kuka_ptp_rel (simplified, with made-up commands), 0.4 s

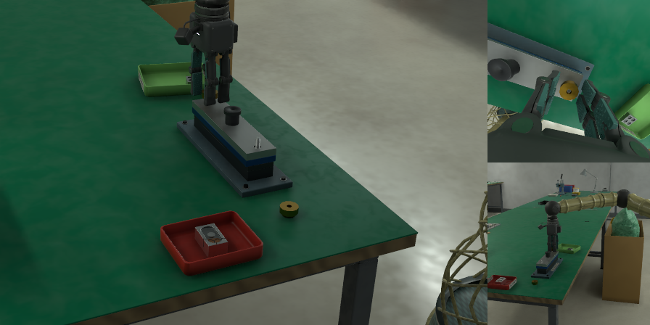R joints 103 34 78 91 101 86 -142, 814 -109 93, 0 0 -100, 30 -95 0, 42. Torso joints 462. Base. Camera 1086 1313 716, -21 -86 -47, -98 21 4

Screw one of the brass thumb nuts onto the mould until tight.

PTP_REL {A1 -0.06, A2 -0.02, A3 0.02, A4 -0.11, A5 0.00, A6 -0.03, A7 -1.48}
GRIP(2.1)
